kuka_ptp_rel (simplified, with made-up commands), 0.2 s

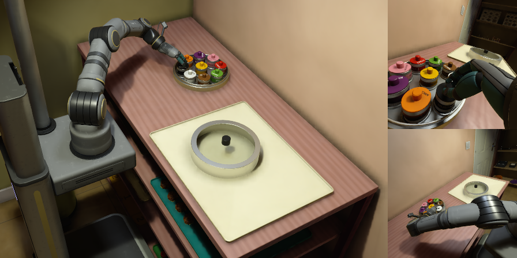R joints -56 61 -20 58 -40 77 155, 553 265 67, 58 -11 -81, 6 -98 17, 10, tips 13 26 105, 18 48 105, 3 48 105. Torso joints 525. Base. Camera -244 -1098 1141, 40 62 -67, 86 -50 5

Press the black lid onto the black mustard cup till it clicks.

PTP_REL {A1 0.03, A2 0.06, A3 -0.01, A4 0.04, A5 0.00, A6 -0.10, A7 0.05}
GRIP(0.0)
